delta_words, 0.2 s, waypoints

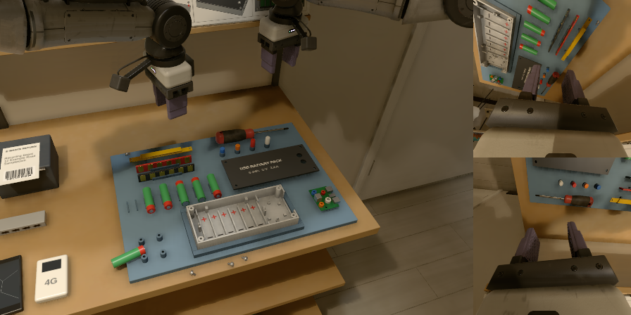R 116 456 790, 0 100 0, -82 0 -57, 51. L -110 466 629, 0 100 1, -57 0 82, 40. Base. Camera 688, 3 69 72, 100 -4 0

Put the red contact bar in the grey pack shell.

R near 1 tipaway 0 L near 1 tipaway 0 B511542404
